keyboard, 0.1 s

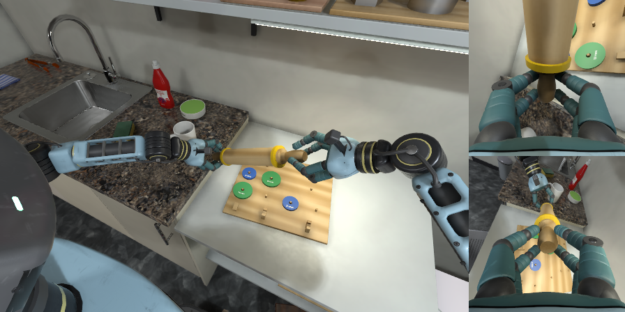R 143 404 364, -67 54 51, 36 -37 86, 21, tips 19 -18 131, 19 19 131, -19 18 131, -19 -18 131. L -68 570 521, 67 63 39, -9 59 -80, 17, tips 18 16 131, 19 -17 131, -19 -20 131, -19 18 131. Base. Camera 705, -2 74 68, 100 3 0

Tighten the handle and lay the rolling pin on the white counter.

R> k1 e1 x8 thumb 0 2 0 index 0 -1 0 middle 0 -2 0 ring 0 2 0 L> x15
